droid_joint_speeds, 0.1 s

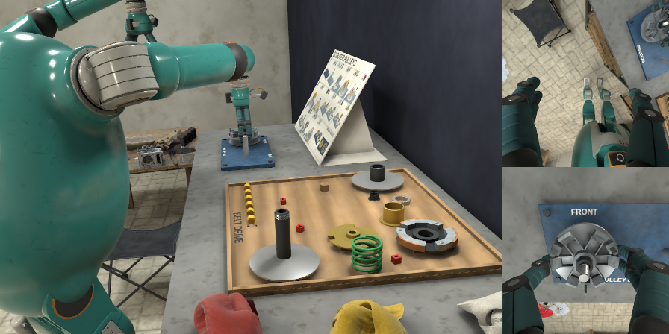R joints 96 26 -76 41 -90 85 -2, 628 -99 48, 1 0 -100, -80 -60 -1, 91, tips 0 -56 146, 12 53 147, -12 52 146. L joints 107 55 -61 87 -77 108 -30, 488 148 284, 0 0 -100, 0 -100 0, 126, tips 0 75 145, 12 -74 147, -12 -74 147. Torso joints 468. Base. Camera -552 -873 441, 79 51 -34, 52 -85 -7

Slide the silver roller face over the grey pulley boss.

[0.10, 0.09, 0.03, 0.12, 0.04, 0.12, 0.06, 0.27, 0.000, -0.023, 0.000, 0.000, 0.021, -0.010, 0.000, 0.021, -0.010, 0.00, 0.01, 0.00, 0.02, 0.00, 0.00, 0.01, 0.00, 0.000, 0.000, 0.000, 0.000, 0.000, 0.000, 0.000, 0.000, 0.000, 0.000, 0.000, 0.000, 0.00]
